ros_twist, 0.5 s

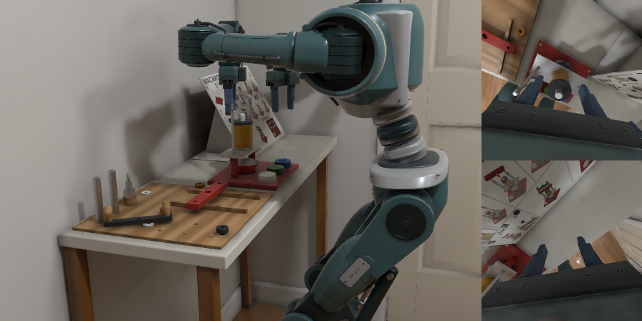R 348 -370 152, 0 0 -100, -48 -88 0, 59. L 408 -60 198, 1 0 -100, 26 -97 0, 69. Base. Camera -170 1353 455, 35 -90 -26, -93 -36 -3

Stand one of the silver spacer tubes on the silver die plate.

right_twist: {linear: {x: 0.000, y: 0.000, z: 0.000}, angular: {x: 0.00, y: 0.00, z: 0.00}}
right_gripper: {position: 0.059}
left_twist: {linear: {x: 0.109, y: 0.186, z: 0.005}, angular: {x: 0.00, y: 0.01, z: -0.11}}
left_gripper: {position: 0.038}
cmd_vel: {linear: {x: 0.000, y: 0.000}, angular: {z: 0.000}}
